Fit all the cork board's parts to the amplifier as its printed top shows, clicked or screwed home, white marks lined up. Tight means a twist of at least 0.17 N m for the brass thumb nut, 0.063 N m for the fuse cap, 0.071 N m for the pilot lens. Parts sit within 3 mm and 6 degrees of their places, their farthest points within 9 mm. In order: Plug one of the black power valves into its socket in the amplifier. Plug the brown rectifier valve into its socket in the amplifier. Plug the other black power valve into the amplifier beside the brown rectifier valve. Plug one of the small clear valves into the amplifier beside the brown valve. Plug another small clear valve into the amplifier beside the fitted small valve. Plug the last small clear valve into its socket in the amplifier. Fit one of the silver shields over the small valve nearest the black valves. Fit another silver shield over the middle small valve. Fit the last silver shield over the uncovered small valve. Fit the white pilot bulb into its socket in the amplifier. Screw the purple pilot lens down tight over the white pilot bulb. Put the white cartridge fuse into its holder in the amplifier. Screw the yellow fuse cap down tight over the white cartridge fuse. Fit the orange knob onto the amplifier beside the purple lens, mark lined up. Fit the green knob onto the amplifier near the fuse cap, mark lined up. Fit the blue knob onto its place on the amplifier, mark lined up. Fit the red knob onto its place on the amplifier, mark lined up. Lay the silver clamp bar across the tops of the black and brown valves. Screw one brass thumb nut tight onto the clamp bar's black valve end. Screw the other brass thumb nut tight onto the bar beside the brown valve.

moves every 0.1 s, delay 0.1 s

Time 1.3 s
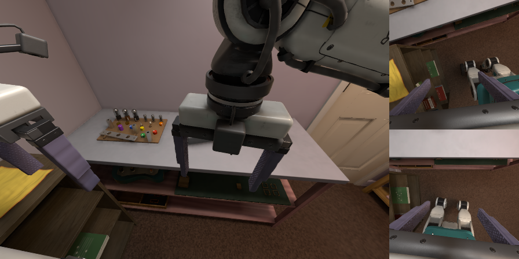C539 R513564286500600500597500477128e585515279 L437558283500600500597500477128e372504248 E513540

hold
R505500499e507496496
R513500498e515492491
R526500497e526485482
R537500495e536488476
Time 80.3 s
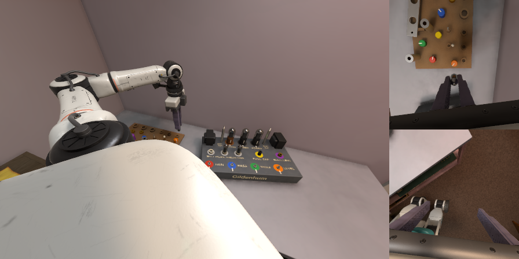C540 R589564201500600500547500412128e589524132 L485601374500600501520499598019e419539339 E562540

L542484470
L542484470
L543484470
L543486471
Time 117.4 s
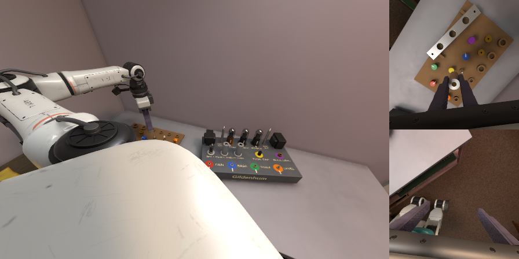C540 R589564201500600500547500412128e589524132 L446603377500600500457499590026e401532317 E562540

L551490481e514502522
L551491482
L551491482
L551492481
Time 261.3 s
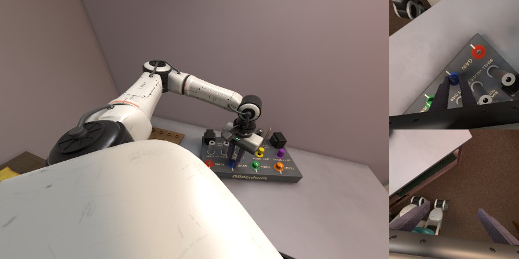C540 R589563201500600500547500412128e589523132 L540617332500600500427500569024e471535357 E562540

hold
L500501500500501500510
L500500500500501500508
L500500500500500500500
hold
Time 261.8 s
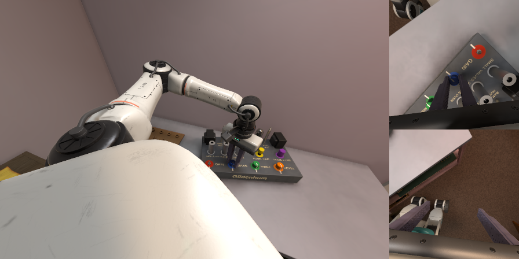C540 R589563201500600500547500412128e589524132 L540617332500600500428500569024e471535357 E562540

hold
hold
hold
hold
L500495500
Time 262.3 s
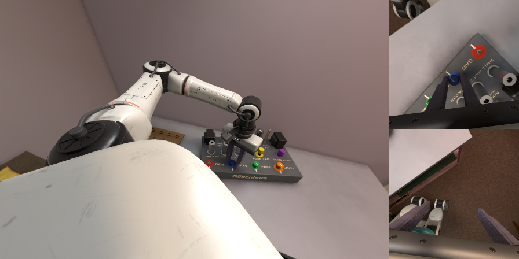C540 R589563201500600500547500412128e589523132 L540617332500600500428500569032e471535357 E562540

L500490500
L500488500
L500490500
hold
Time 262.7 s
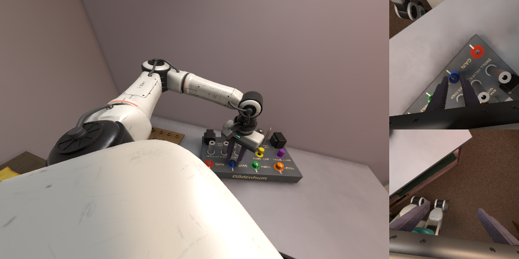C540 R589563201500600500547500412128e589523132 L540612332500600500428500569032e471534357 E562540

L500499500
L500500500500500500477
hold
hold
hold
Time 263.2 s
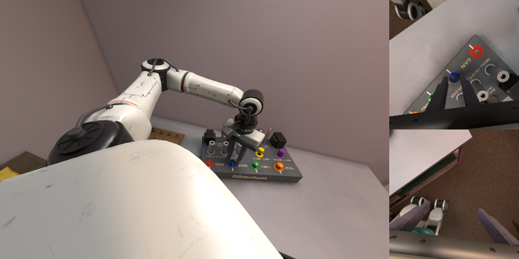C540 R589563201500600500547500412128e589523132 L540612332500600500428500569017e471534357 E562540

hold
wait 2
L500502500
L500505500
L499507500e500497500
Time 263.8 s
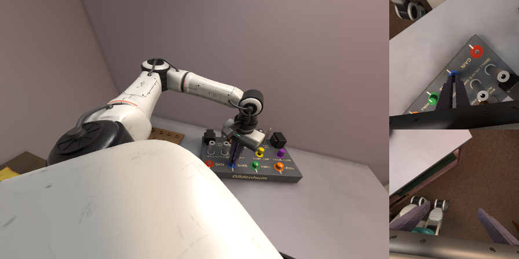C540 R589563201500600500547500412128e589523132 L540612332500600500428500569008e471534357 E562540

L499508500e501500500
L499511501e501502500
L498515501e501503500
L498518501e499506501
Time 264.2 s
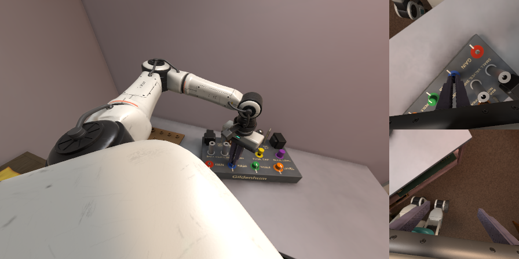C540 R589564202500600500547500412128e590524132 L541614332501600501428500569008e471533357 E562540

L498520501
L497521501
hold
hold
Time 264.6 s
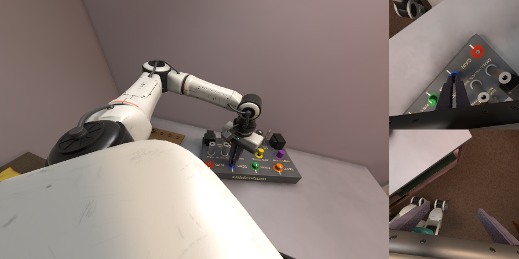C539 R589565202500600500547500412128e590524132 L541615333501600501428500569008e471535358 E562540

hold
L498514501
L499507501
L500501500
L500496500500500500524
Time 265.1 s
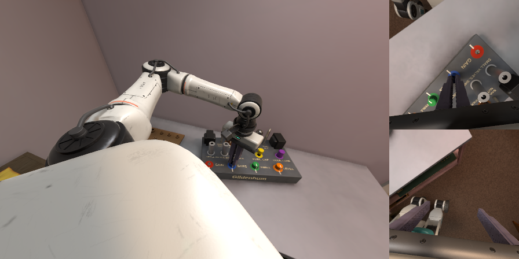C540 R589564201500600500547500412128e589524131 L540614332500600500428500569008e471535357 E562540

L500495500
hold
hold
hold
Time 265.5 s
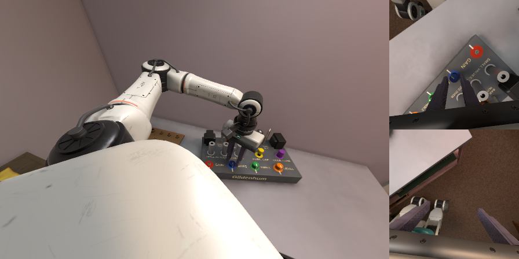C540 R589564201500600500547500412128e589524131 L540613332500600500428500569032e471534357 E562540

L500504500
L500507500
L500508500
L500506500
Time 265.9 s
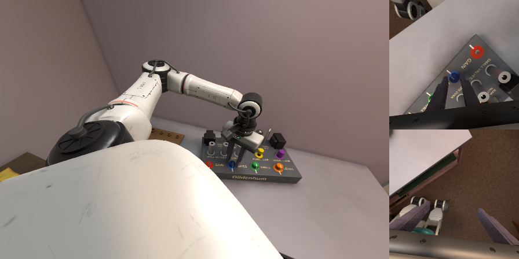C540 R589564201500600500547500412128e589524131 L540615332500600500428500569032e471535357 E562540

L500503500
hold
L500501500500500500468
hold
hold
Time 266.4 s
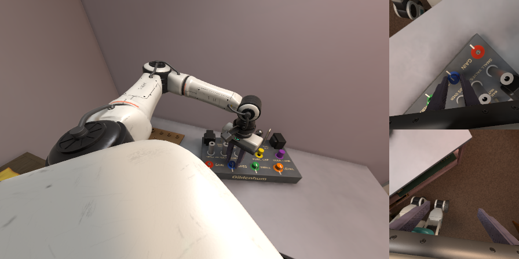C540 R589564201500600500547500412128e589524131 L540616332500600500428500569032e471535357 E562540

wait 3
L500499500
L500498500
hold
hold
L500502500
L500504500500500500510
L500503500500500500508
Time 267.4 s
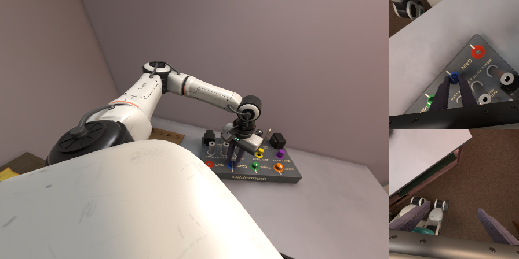C540 R589564201500600500547500412128e589524131 L541616332500600500428500569024e471536357 E562540

L500501500
L500500500
L500500500
hold
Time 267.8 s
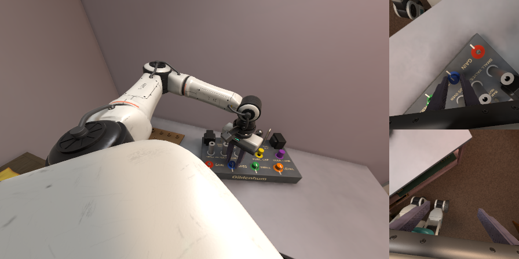C540 R589564201500600500547500412128e589524131 L541616332500600500428500569032e471536357 E562540

hold
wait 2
L500494500
L500486500500500500505
L500474500500502500500
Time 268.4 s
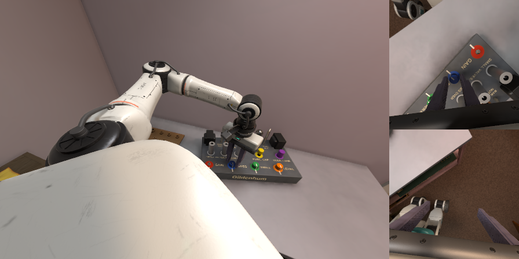C540 R589564201500600500547500412128e589524131 L540613332500600500428500569032e471535357 E562540

L499466500500504500500
L498467500500504500500
L495472502500503501500e494489499
L485481506500504501500
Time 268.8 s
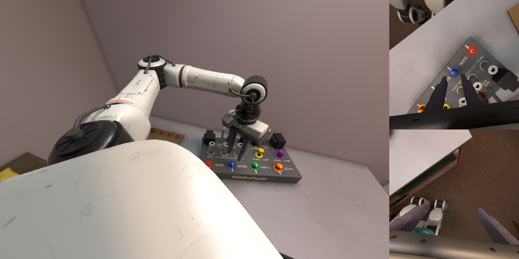C540 R589564201500600500547500412128e589524131 L539599332500600500432500573037e468530356 E562540

L473489511500505500500
L462499515500506500500
L455506518500507500500
L452509519500509501500
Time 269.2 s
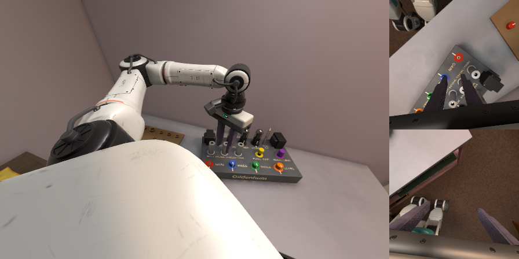C540 R589564201500600500547500412128e589524131 L524597338501600500439500579037e450533354 E562540

L452509518500509501500
L453510518500509501500
L453511518500509501500
L453510519500509501500
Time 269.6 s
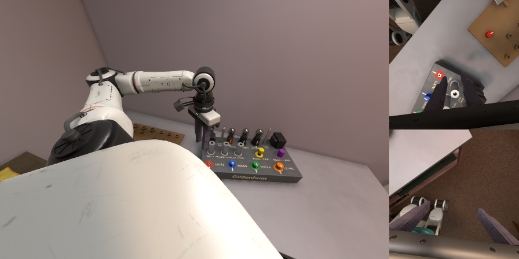C540 R589564201500600500547500412128e589524131 L503602346500600500450500587037e428541345 E562540

L453510519500509501500e460517470
L453510518500509501500
L453510518500509500500
L453512518501508500500
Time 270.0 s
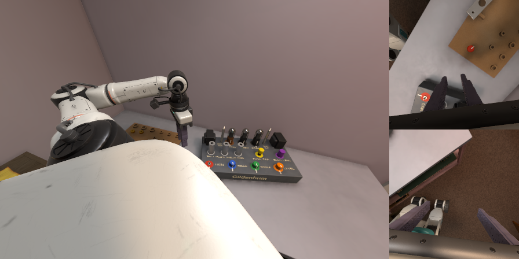C540 R589564201500600500547500412128e589524131 L482606354501600499463501593037e411547331 E562540

L455514518501508501500e476507469
L462517515500507501500e484507476
L471521512500505501500e489505482
L483526507501504501500e495503490
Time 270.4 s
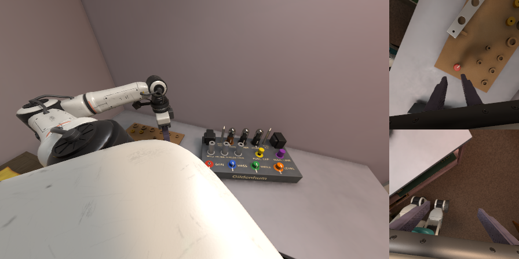C540 R589564201500600500547500412128e589524131 L465614361500600500472500596037e403550319 E562540

L494528502500504500500
L499523501500503500500
L500516500
L501509500
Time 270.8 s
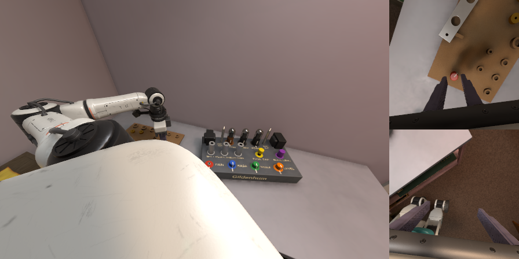C540 R589564201500600500547500412128e589524131 L463624361500600500476500597037e402550318 E562540

hold
hold
hold
L500507500
L500515500
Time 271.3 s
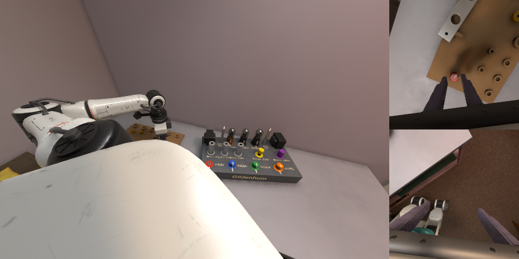C540 R589564201500600500547500412128e589524131 L464625361500600500476500597037e403550319 E562540

L500515500500501500500
L500511500e501502501
L500506500e500504499
hold
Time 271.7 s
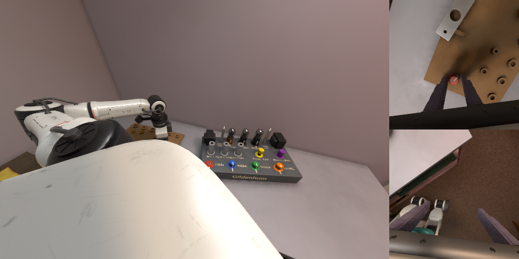C540 R589564201500600500547500412128e589524131 L464631361500600500477500597037e403551319 E562540

hold
L500500500500500500463
hold
L500501500
hold
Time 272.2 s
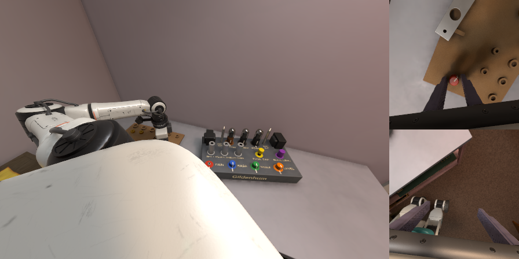C540 R589564201500600500547500412128e589524131 L464631361500600500477500597024e403551319 E562540

hold
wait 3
L501494499500497500500
L505488497500493500500
L515483492500484500500
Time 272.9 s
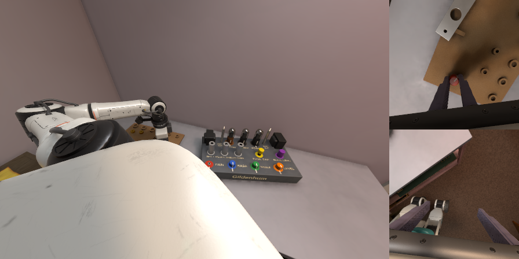C540 R589564201500600500547500412128e589524131 L464629361500600500473500596024e403551319 E562540

L524480487500474500500e508503511
L531481484500466500500e513504517
L535484482500461500500e515502521
L535486482499459500500
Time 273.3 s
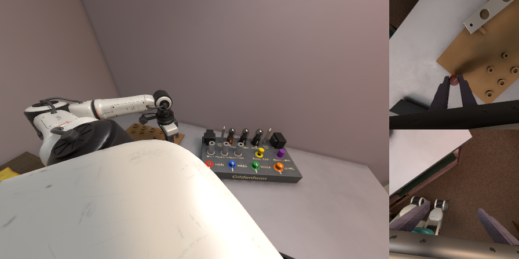C540 R589564201500600500547500412128e589524132 L473622356500600501442499582024e406551323 E562540

L533488482499458499500
L532489483500457499500
L532489483500457499500e523494523
L532489483500458500500e527491525
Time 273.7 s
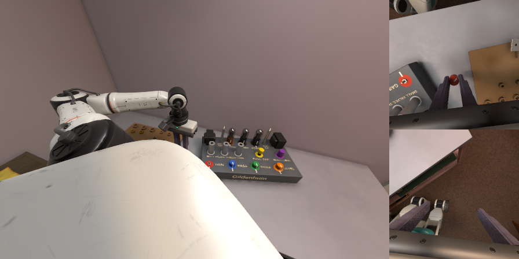C540 R589564201500600500547500412128e589524132 L490616347500600501403500524024e417548337 E562540

L533489483499458500500e529488525
L535489482499458499500
L536490481500459499500
L533495481500464500500
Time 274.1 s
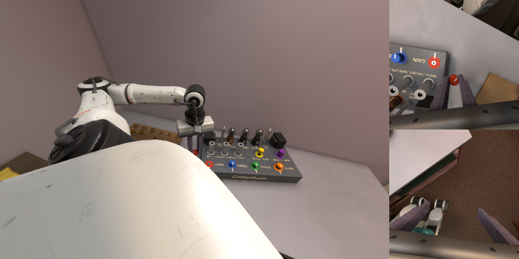C540 R589564201500600500547500412128e589524132 L505611340500600500408500462024e433540348 E562540

L530500484499471499500
L520505490499480499500
L510508495500488499500
L503506498500494499500
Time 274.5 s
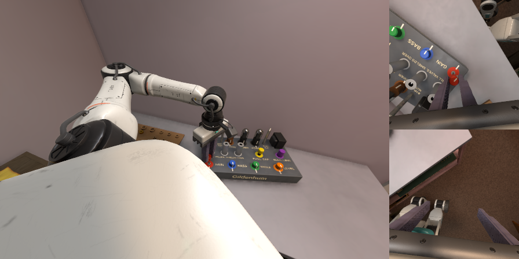C540 R589564201500600500547500412128e589524132 L515611334500600500427500431024e443536353 E562540

L501502499
hold
hold
L500502500
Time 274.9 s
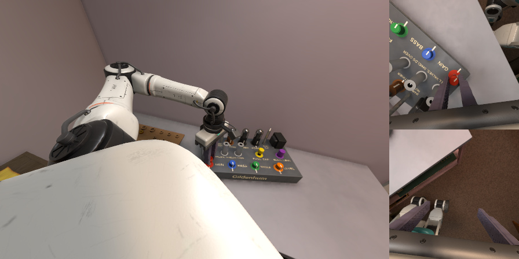C540 R589564201500600500547500412128e589524132 L516613333500600500431500428024e444536353 E562540

L500505499
L500506499
L500506500
L500507500
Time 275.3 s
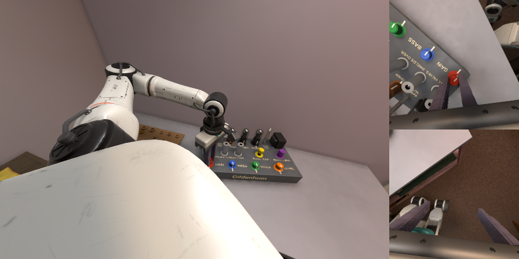C540 R589564201500600500547500412128e589524132 L516615333500600500431500428024e445536353 E562540

L500508500
L500506500
hold
hold
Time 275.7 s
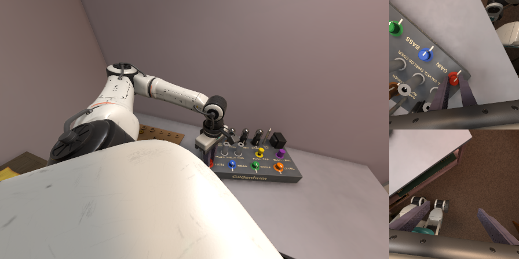C540 R589564201500600500547500412128e589524132 L516617333500600500431500428024e445536353 E562540

L500501500500500500510
L500500500500500500508
hold
hold
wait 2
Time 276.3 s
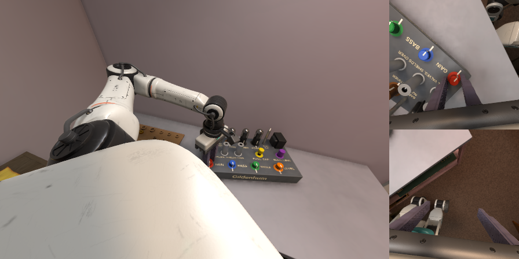C540 R589564201500600500547500412128e589524131 L516617333500600500431500428034e445536353 E562540

hold
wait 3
L500495500
L500490500
L500488500
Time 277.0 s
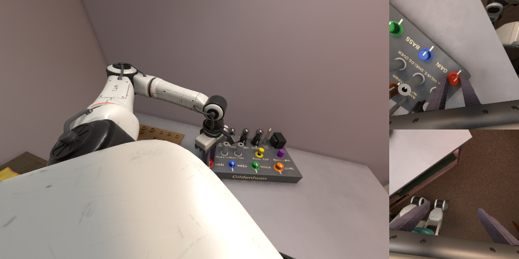C540 R589564201500600500547500412128e589524131 L516616333500600500431500428032e445536353 E562540

L500490500
hold
hold
hold
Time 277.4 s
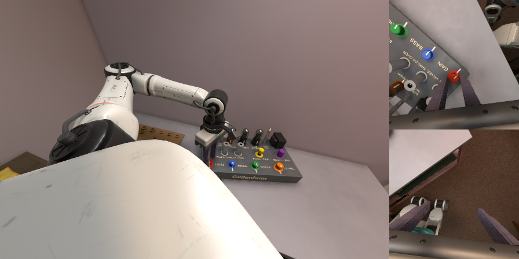C540 R589564201500600500547500412128e589524132 L516612333500600500431500428032e444536353 E562540

L500500500500500500477
hold
hold
hold
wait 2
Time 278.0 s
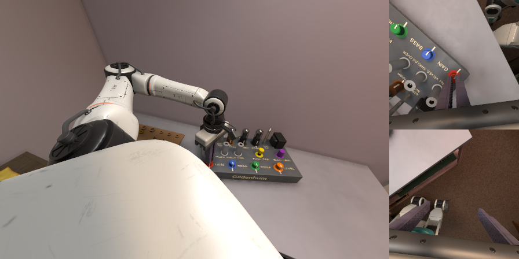C540 R589564201500600500547500412128e589524131 L516612333500600500431500428008e444536353 E562540

L500501500
L500503500
L500505501
L500507501
L499510501
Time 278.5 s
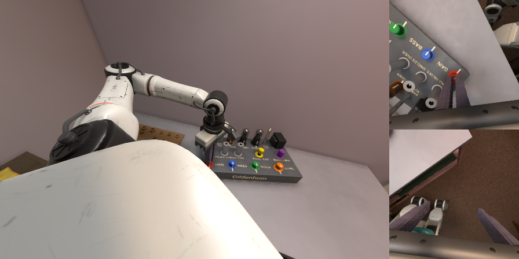C540 R589564201500600500547500412128e589524132 L516613333500600500431500428008e444536353 E562540

L499513501
L498517501
L498520501
L497522501
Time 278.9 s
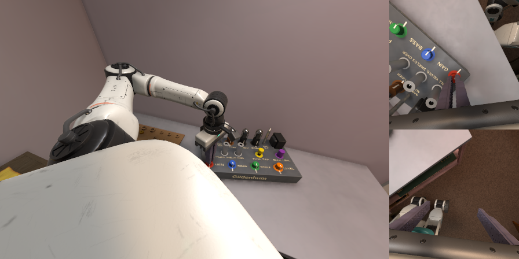C540 R589564202500600500547500412128e590524132 L517614334501600501431501428008e445536354 E562540

hold
hold
L498514501
L499507500
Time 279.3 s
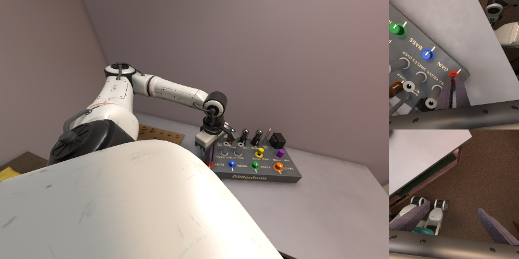C539 R589564202500600500547500412128e590524132 L517614334501600501431501428008e445536354 E562540

L500501500
L500497500500500500524
L500496500
hold
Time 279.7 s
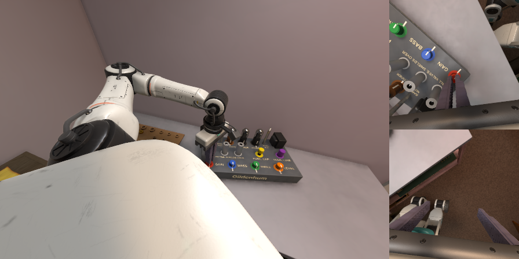C540 R589563201500600500547500412128e589524132 L516613333500600500431500428008e444536353 E562540

L500499500
hold
hold
hold
